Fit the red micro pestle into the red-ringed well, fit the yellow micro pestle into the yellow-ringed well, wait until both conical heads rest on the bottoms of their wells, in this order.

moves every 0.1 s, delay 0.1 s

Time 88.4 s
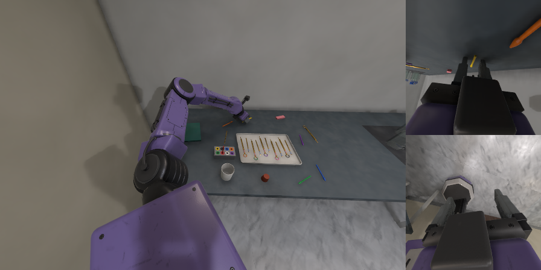C548 R617598199500600500546500411094e541508202 L571649417555577533448500586022e479566358 E563548

hold
L500500500
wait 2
L499492498
L496483494498499499500
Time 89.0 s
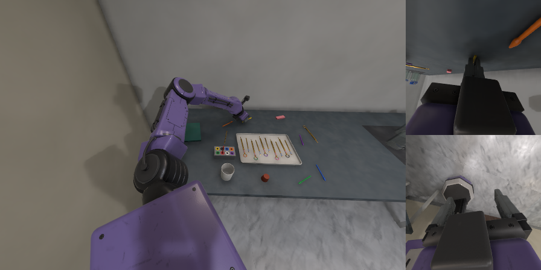C548 R617598199500600500546500411094e541508202 L571649417555577533448500586004e479566358 E563548

L487471482489493495500
L479464469478486491500
L471464458468480488500
L468468452464478488500
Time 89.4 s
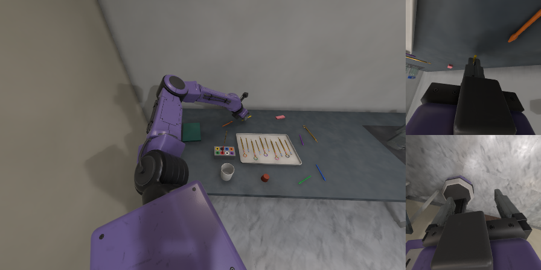C548 R617598199500600500546500411094e541508202 L566639411557577528441515579004e464564357 E562548

L467474448462478490500
L468477447461478491500e444578479
L467479448460478493500e457577474
L464480451460477496500e467560472
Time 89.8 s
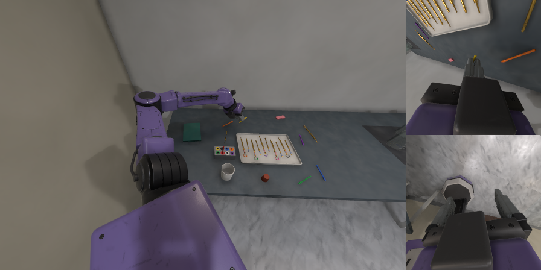C548 R617598199500600500546500411094e541508202 L555630394562578509428552546004e444587351 E563548

L461481453459477499500
L461483454458477501500
L461485456458477503500
L462487458457477504500
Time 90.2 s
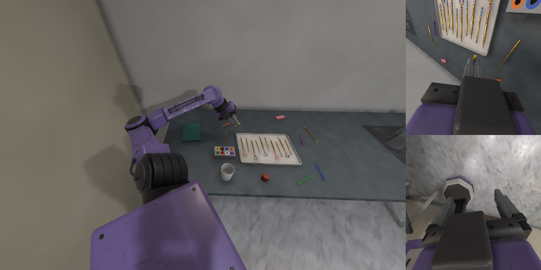C548 R617598199500600500546500411094e541508202 L542624378564576490423564497004e435599342 E563548

L462490460457478507500
L462493462456478509500
L463497464456479512500
L465500467457480513500
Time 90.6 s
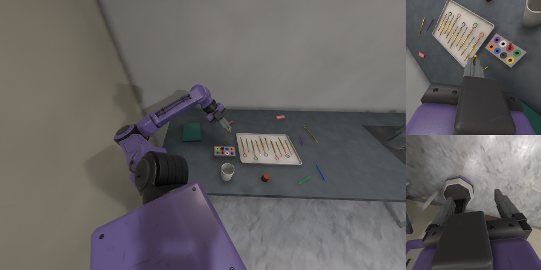C548 R617598199500600500546500411094e541508202 L530620365564571471427545449004e426601333 E563548

L470504473462483513500e483494484
L476508480468487512500e488496488
L484510487479492509500e492497492
L490510491488496505500
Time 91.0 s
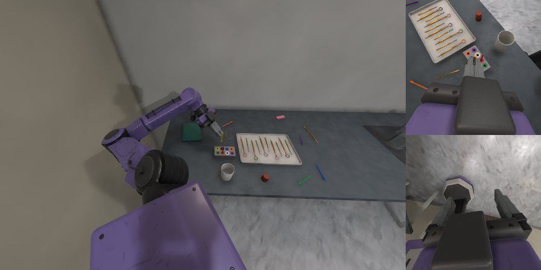C548 R617598199500600500546500411094e541508202 L520622356562564454436507424004e422599329 E563548

L495507495
L497504497
hold
hold
